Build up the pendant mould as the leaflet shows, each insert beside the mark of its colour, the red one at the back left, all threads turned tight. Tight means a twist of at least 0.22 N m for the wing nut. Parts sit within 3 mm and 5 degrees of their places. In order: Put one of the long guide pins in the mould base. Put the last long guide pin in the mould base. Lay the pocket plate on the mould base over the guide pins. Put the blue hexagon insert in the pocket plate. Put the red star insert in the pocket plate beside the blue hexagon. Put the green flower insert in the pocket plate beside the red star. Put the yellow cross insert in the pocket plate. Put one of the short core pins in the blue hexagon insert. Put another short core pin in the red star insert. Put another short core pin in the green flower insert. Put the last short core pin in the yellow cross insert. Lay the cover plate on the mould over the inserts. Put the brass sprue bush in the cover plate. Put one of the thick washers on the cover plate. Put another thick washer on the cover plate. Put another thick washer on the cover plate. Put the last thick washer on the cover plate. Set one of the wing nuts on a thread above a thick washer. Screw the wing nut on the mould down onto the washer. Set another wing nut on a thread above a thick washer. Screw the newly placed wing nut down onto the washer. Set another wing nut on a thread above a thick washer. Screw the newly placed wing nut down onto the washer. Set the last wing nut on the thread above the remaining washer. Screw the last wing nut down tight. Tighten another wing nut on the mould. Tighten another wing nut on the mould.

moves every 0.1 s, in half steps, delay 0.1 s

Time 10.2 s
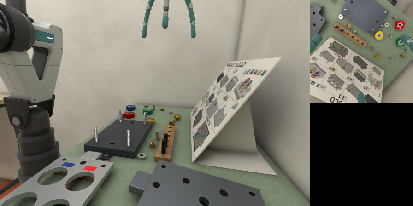C514 R510476379500600500514500599175t500404700i583548700m417548700e454419309

R498502503
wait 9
B497503499
B489512496
B478524492
B469534489
B463540487
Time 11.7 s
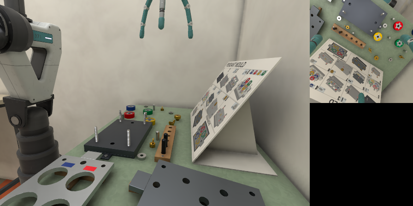C514 R505476383500600501516499599175t500404700i583548700m417548700e445419319

R499500513 B461542486
B464539487
B470531489
B478521492
B489510496
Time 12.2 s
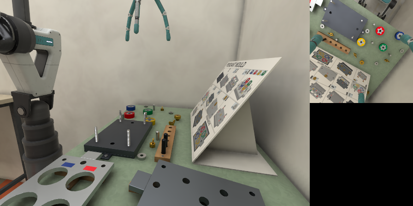C514 R489475404500600499520501598175t500404700i583548700m417548700e427419336

hold
hold
hold
hold
hold
